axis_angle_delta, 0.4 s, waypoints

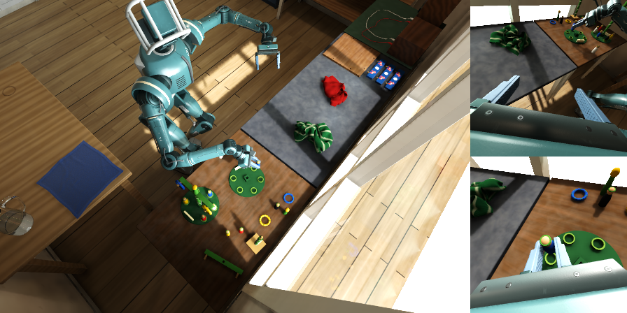R 619 -276 93, 71 12 -70, 18 -98 0, 23. L 507 289 202, 34 -75 -58, -91 -41 0, 110. Base. Camera 631 -847 1322, -10 42 -90, 95 31 4

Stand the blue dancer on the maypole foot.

right position: -0.8 -10.5 -0.1; rotation: -0.05 0.01 -1.00 9.8; gripper: 0.0
left position: 0.0 0.0 0.0
